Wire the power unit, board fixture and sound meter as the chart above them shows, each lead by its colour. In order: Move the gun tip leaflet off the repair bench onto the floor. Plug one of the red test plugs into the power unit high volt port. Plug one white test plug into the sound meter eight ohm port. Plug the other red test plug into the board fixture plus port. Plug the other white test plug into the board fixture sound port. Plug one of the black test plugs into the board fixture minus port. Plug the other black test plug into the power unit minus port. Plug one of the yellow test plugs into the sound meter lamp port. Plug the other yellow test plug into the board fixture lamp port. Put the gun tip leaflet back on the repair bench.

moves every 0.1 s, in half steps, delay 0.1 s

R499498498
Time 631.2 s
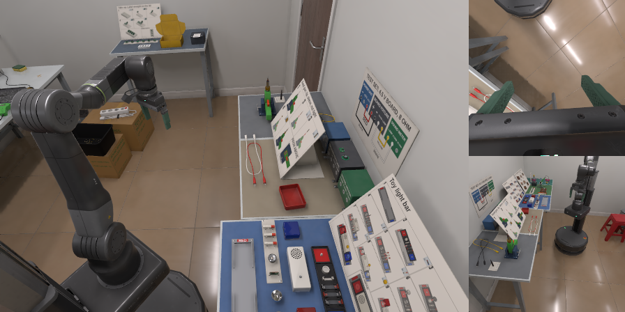C543 R413656464500600500420500560110e384582377

B501501499
B503504496
B506509493
B509513489
B512517485
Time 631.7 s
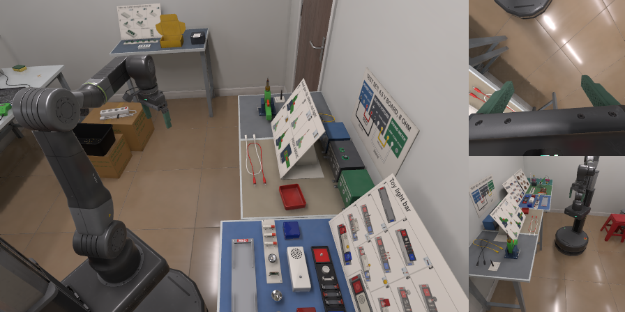C543 R414655466500600500421500561110e384582379

B515521481
B518525477
B521529474
B524533471
B526536468
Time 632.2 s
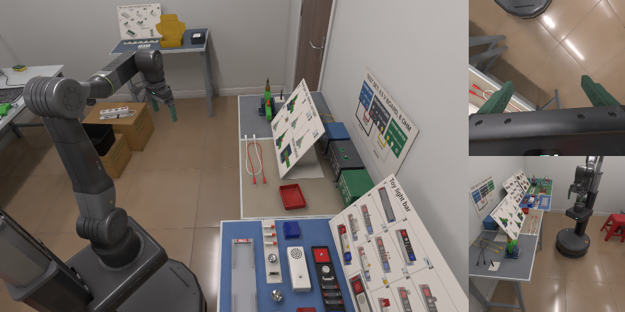C543 R419656478500600500426500567110e383582392

B529539465
R502500499 B531542462
B534545459
B536548456
R500500500 B538550454
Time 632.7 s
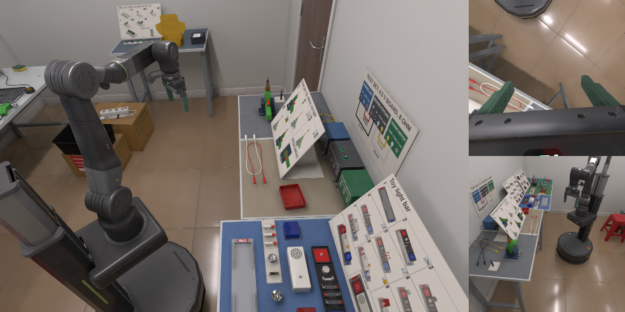C543 R431656497500600500436500577110e382582417

B539552453
B541554451
B542556449
B543557448
B544558447
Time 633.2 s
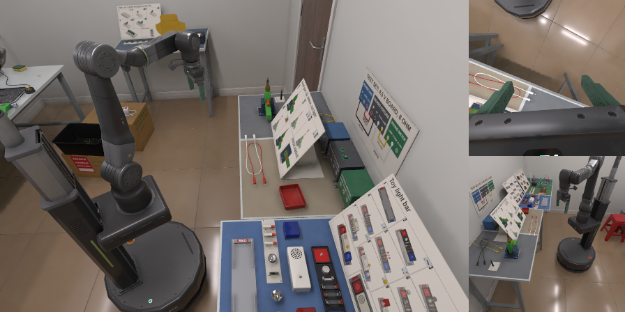C543 R452656521500600500453500588110e389582455

B545559446
B545560446
B545560446
B546559446
B546559446
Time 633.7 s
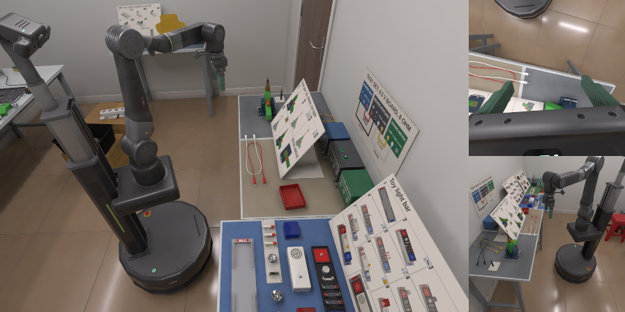C543 R477656541500600500472500596110e402582489

B545558446
B543557447
B542556449
B541555451
B540554452
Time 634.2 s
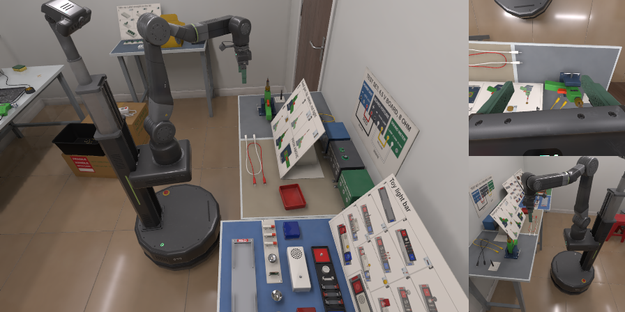C543 R505656554500600500491500600110e421582518

B539551453
B537549456
B535546458
B532543461
B530540463
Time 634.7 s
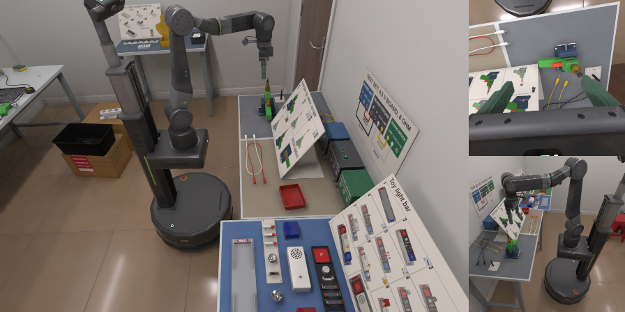C543 R528656561500600500507500600110e438582536

B527537466
B525534470
B522531473
B519527476
B516523480
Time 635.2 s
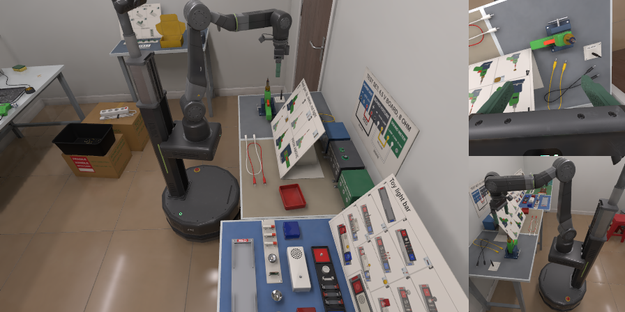C543 R546656563500600500518500598110e455582550

B513519483
B510514487
B507510491
B504506495
hold
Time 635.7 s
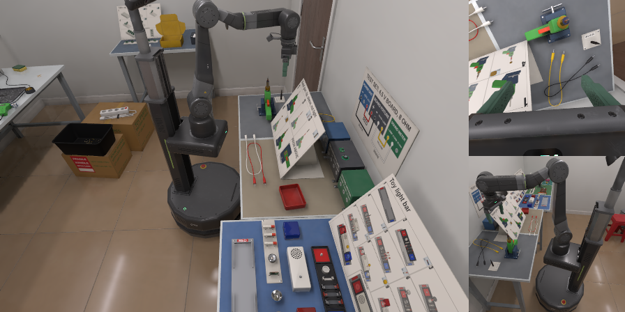C543 R554656564500600500523500597110e463582555

hold
R509488486496506497500
R522476473493512495493
R534466458489516492500
R541458443484522490485
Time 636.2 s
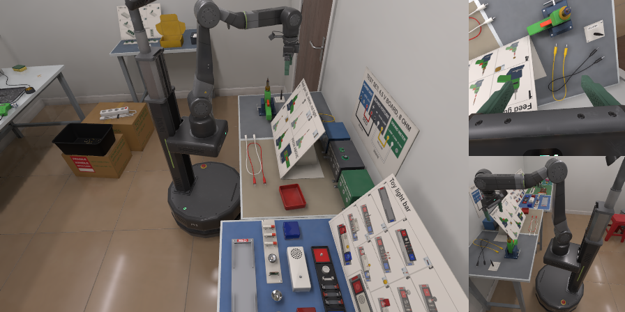C543 R558652560502600496529503596110e465582556

R548450426478532489500
R552448413474538489487
R549454398470542490500
R547462390469546491491
R541476382465552493500
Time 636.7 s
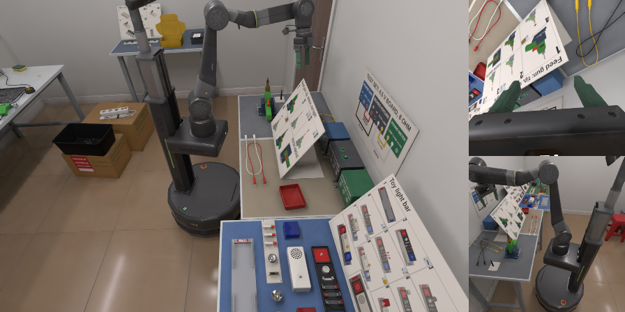C543 R571640538506596473559519578078e474584555

R532490378461554498490
R526510379458554501500
R519526384457552504493
R512538397459544508500
R505542412463538510496
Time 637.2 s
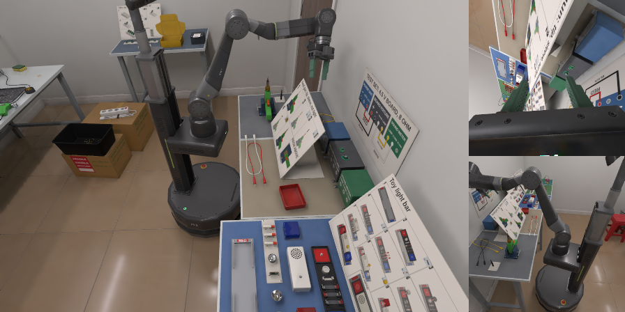C543 R580642506485580442587539531061e496594552

R498542431469530509500
R499538449475522508500
R497526468483514506500
R496518479491508505500
hold
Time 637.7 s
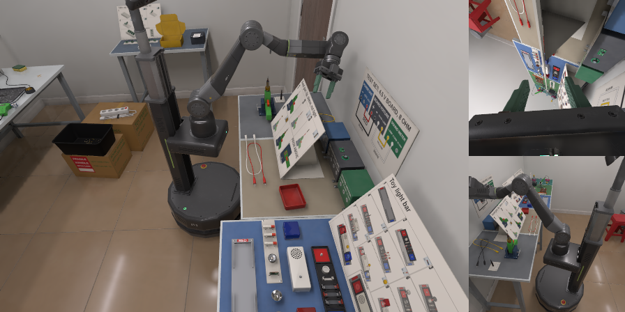C543 R580652491465563431587550501057e512605547

R498502496498500501497
R498498501498500501497
R498500501
hold
hold
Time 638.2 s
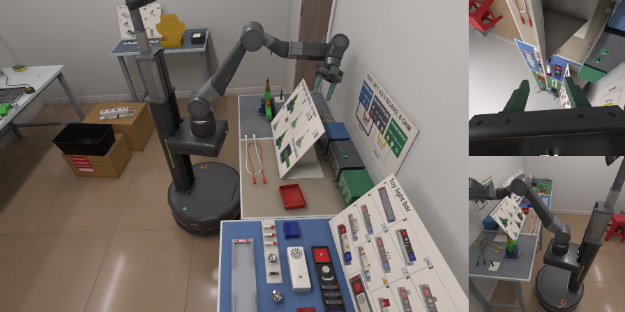C543 R580652491464562430587550500054e512605547

hold
hold
hold
R497498499
hold
R496496500
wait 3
R488512499500500500494
R478528500500500500485
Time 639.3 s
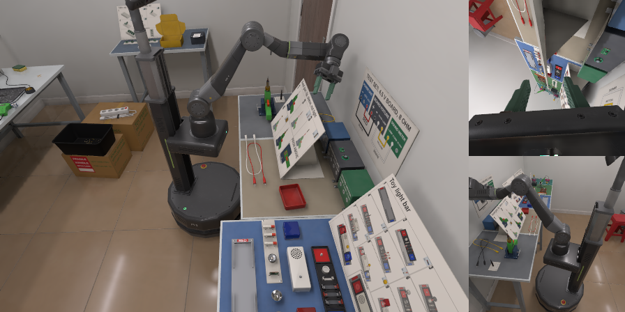C543 R580652491464562430587550500054e511605547

R470538499
R469542500502502499480
R469542500
R471536501500500500497
R478524500
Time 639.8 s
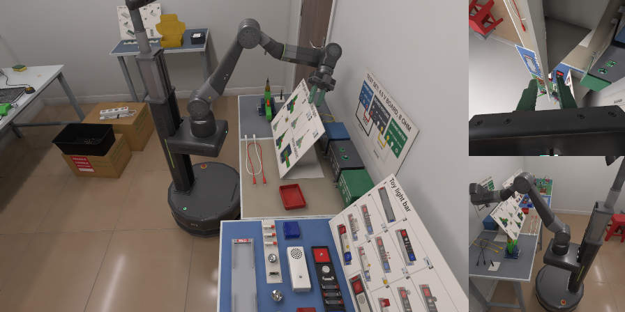C543 R573662491463562431586550500030e508602547

R485516501
R491508500
hold
hold
R498498501502502499473
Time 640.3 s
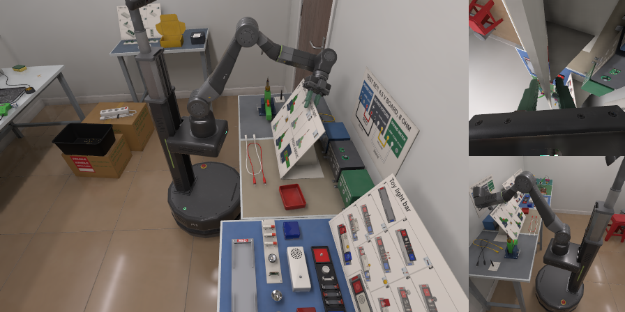C543 R570666491464562431586550500027e506601547

hold
R497498499500500500500
hold
hold
hold
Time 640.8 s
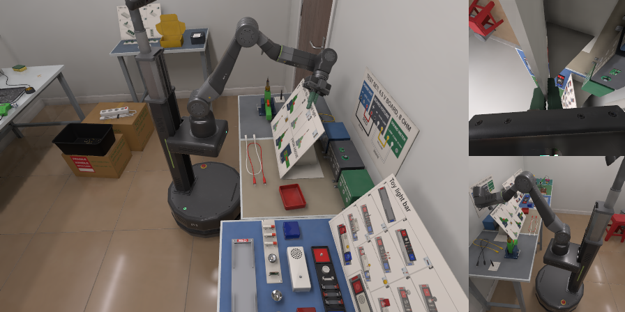C543 R570666491463563431587550500003e506601547

R498498501
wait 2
R496480493
R494460485
R485446476
R476446470
R456452457
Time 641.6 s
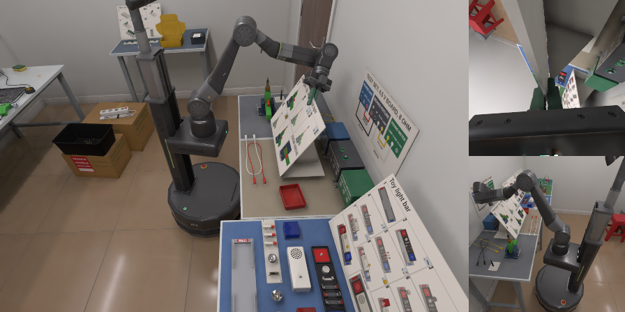C543 R568657486464563431587550500003e502598545

R436462450
R416472442
R405476437
R400478432
R397478431
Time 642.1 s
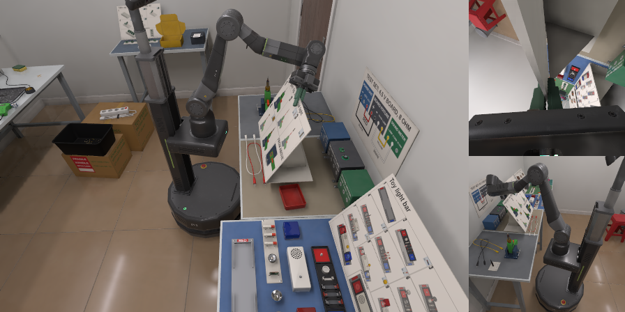C543 R549650471464562431587550500003e489590541

R397478431
R397478431
R398478433
R398478433
R397476431
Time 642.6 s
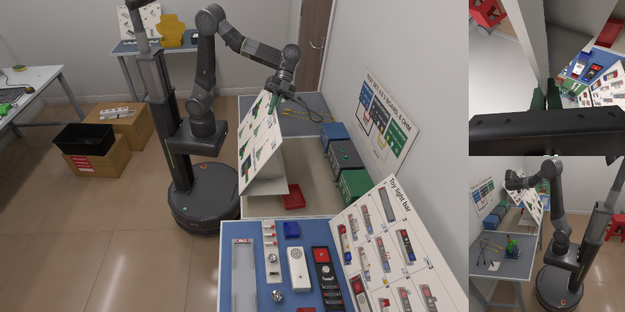C543 R519644450464563431587550500003e466583538

R397478431
R397478431
R398478433
R398478433
R397482431
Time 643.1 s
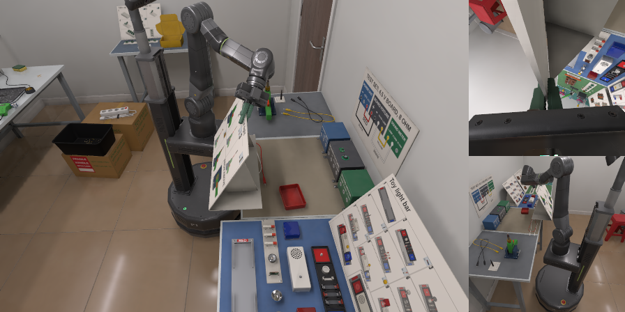C543 R494640432464563431587550500003e456581538

R397488431
R396496432
R397506434
R397516436
R400530437
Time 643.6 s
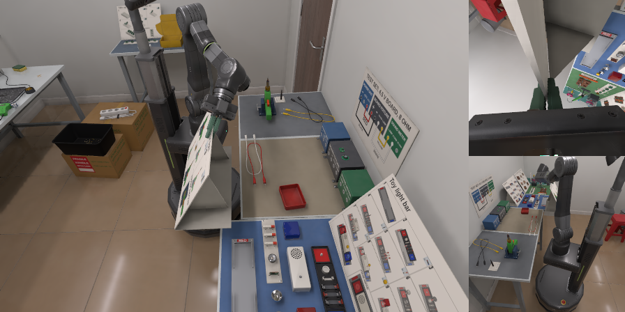C543 R467639413464563431587550500003e451581535

R403544442
R410562447501500502500
R418576454
R430592464
R440604475
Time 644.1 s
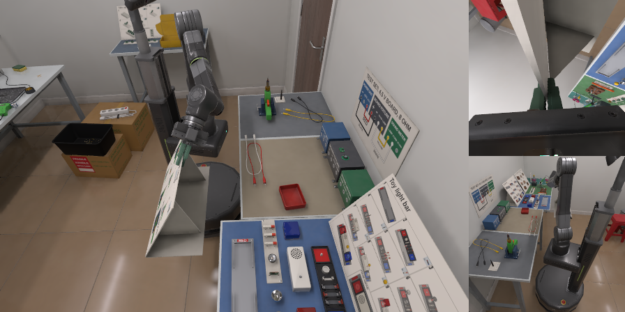C543 R441658397465562430587550500003e449584520

R453612483
R464618491
R474622498
R479624504
R488626511
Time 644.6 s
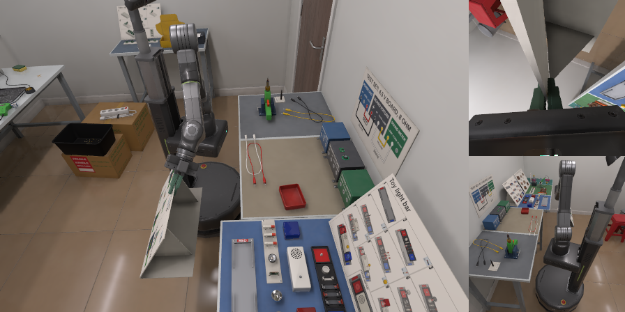C543 R432686394464562430587550500003e446589505

R494628514
R497628515
R499626516
R500624518
R500624518
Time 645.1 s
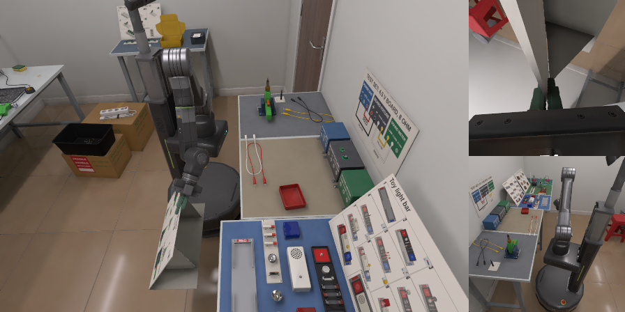C543 R430720397464562430587550500003e441602483

R500622518
R500622518
R499622516
R499622516
R500620518
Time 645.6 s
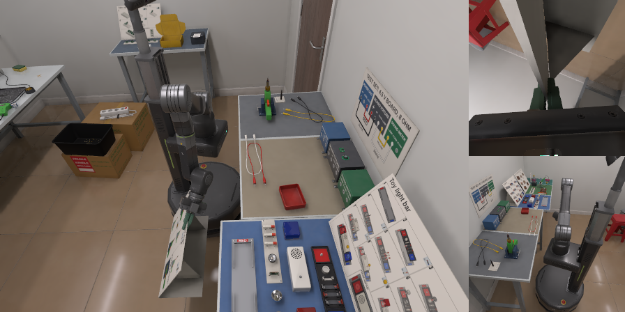C543 R430758401464562430587550500003e438632457

R500620518
R499620516
R499622516
R500622518
R502620517
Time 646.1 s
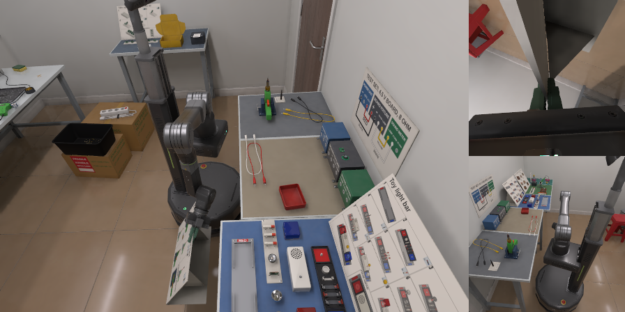C543 R430791405464562430587550500003e436664444

R502620517
R502620517
R499616516
R500610513
R501598511
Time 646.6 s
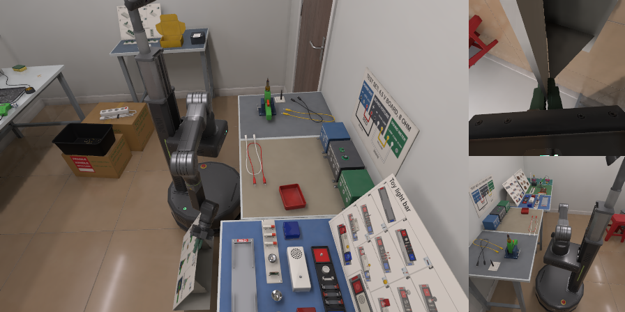C543 R430824409464562430587550500003e436697442

R500586509
R501570506
R500558504
R501540502
R501526502
